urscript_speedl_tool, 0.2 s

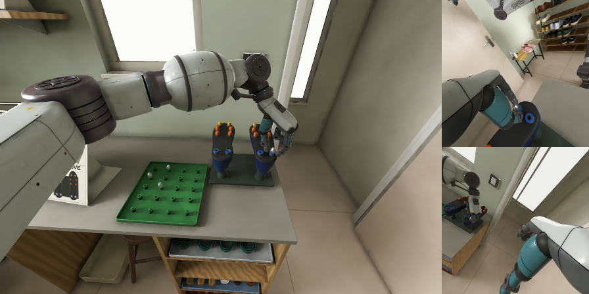R 449 45 202, 0 100 0, 5 0 100, 119, tips 21 -14 152, 30 130 154, 6 130 155. L 176 343 459, -1 100 0, -84 -1 55, 8, tips 24 -38 152, 24 -77 154, 9 -56 79. Base. Head 3 36. Camera 514, 0 59 81, 100 0 0

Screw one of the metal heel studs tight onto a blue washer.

speedl(in_tool([0.000, 0.000, 0.000, 0.00, 0.00, 0.00]), a=5) # right
rq_move(0) # right
set_thumb([0.000, 0.000, 0.000]) # right
set_index([0.000, 0.000, 0.000]) # right
set_middle([0.000, 0.000, 0.000]) # right
speedl(in_tool([0.001, 0.005, -0.003, 0.02, -0.01, -1.65]), a=5) # left
rq_move(240) # left
set_thumb([0.000, 0.000, 0.000]) # left
set_index([0.000, 0.000, 0.000]) # left
set_middle([0.000, 0.000, 0.000]) # left
set_base([0.000, 0.000, 0.00])
set_head([0.00, 0.00])
